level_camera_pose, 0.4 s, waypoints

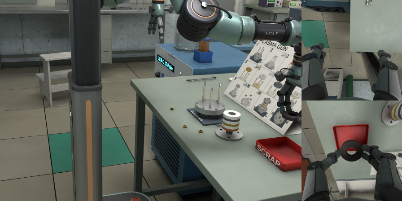R 442 401 953, 0 100 0, -30 0 95, 50, tips 0 -35 145, 12 32 146, -12 32 146. L 41 329 1686, 0 100 0, 30 0 -95, 126, tips 0 75 145, 12 -74 147, -12 -74 147. Base. Camera 554, 2 37 93, 100 -4 0
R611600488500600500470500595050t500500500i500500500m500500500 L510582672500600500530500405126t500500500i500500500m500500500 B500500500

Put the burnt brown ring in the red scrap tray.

R610619488500600500470500595035t500522494i500482496m500482496 L511582672500600500530500405126
